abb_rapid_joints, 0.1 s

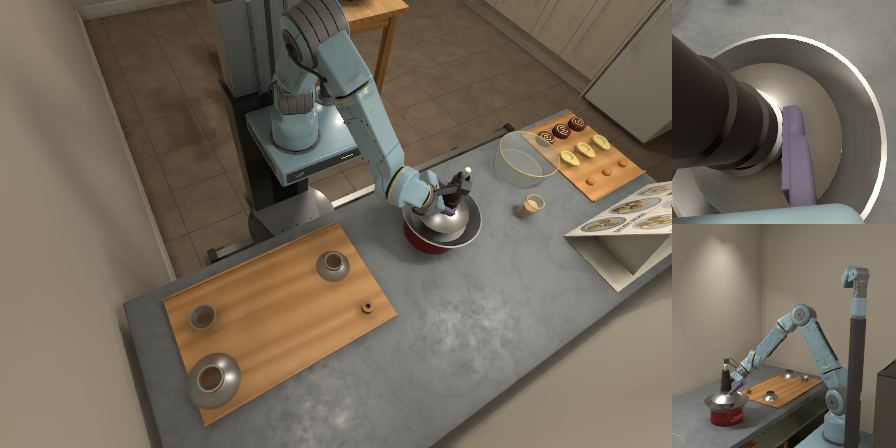R joints 20 33 30 114 68 37 40, 586 160 148, 35 74 -58, 90 -43 0, 72. Torso joints 532. Base. Camera 817 -353 831, -41 31 -86, 50 86 8
MoveAbsJ [20.1,33.0,29.7,113.6,68.3,37.2,40.1], vmax, fine, tool0;
g_MoveTo 71.9;
Set_torso [531.5];
Set_base [0.0,0.0,0.0];

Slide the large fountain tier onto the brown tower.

MoveAbsJ [21.8,31.4,28.9,113.9,65.2,39.8,41.3], vmax, fine, tool0;
Set_base [0.0,0.1,0.0];
